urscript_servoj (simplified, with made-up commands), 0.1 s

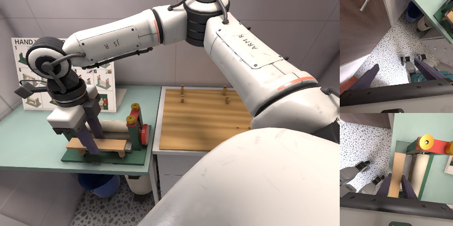R joints 109 29 -108 96 -74 80 23, 470 -119 963, 0 0 -100, 64 -77 0, 35. L joints -12 129 43 110 135 -98 42, 335 286 1176, 0 0 -100, 0 -100 0, 128. Torso joints 358. Base. Head -48 42. Camera 126 -62 1334, 50 -55 -67, -74 -67 0
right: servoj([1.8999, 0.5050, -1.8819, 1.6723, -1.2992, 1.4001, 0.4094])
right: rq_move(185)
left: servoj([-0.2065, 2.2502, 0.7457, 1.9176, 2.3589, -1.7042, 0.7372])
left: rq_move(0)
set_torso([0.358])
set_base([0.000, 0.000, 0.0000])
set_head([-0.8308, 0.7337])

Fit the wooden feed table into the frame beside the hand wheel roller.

right: servoj([1.8918, 0.5043, -1.8865, 1.6751, -1.3086, 1.3916, 0.4131])
right: rq_move(207)
set_base([0.000, 0.000, -0.0001])
